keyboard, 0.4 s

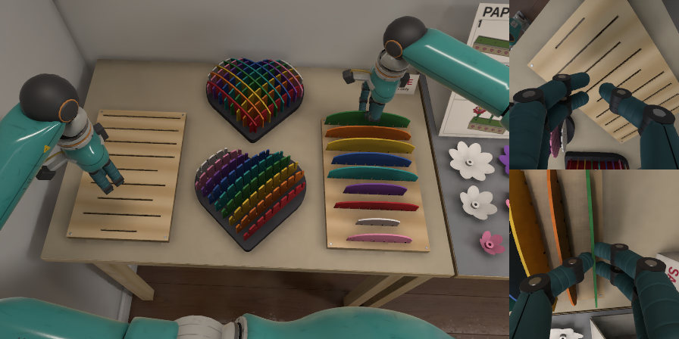R 268 744 540, 0 100 6, 4 -6 100, 0, tips 0 -8 145, 12 7 147, -12 7 147. L -272 677 336, 0 100 1, -68 -1 73, 10, tips 0 14 146, 12 -13 146, -12 -13 147. Base. Camera 819, 1 89 46, 100 -1 0

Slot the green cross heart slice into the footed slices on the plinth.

R> r5 thumb 0 2 -2 index 0 -2 -1 middle 0 -3 -1
